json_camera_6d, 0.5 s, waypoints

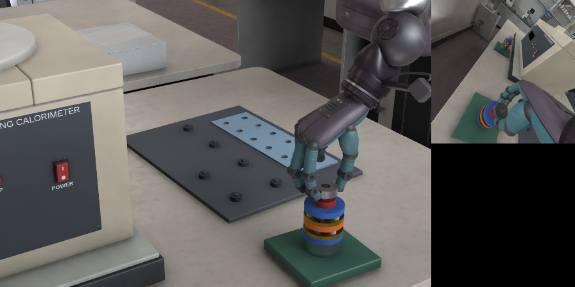R 159 64 1038, 1 91 42, -93 16 -32, 28, tips 14 22 124, 24 64 125, 6 66 125, -10 40 64, -21 39 58. Base. Camera 631, -1 -90 -43
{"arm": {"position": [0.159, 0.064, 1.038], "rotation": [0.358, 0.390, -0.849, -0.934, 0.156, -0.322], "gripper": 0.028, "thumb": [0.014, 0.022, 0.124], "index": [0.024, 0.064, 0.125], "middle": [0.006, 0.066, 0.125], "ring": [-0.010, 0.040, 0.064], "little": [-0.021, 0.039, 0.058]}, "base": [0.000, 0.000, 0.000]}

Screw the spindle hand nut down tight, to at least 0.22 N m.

{"arm": {"position": [0.160, 0.063, 1.039], "rotation": [-0.708, 0.303, -0.638, -0.706, -0.299, 0.642], "gripper": 0.013, "thumb": [0.017, 0.037, 0.121], "index": [0.023, 0.056, 0.123], "middle": [0.006, 0.060, 0.123], "ring": [-0.010, 0.040, 0.059], "little": [-0.020, 0.039, 0.053]}, "base": [0.000, 0.000, 0.000]}
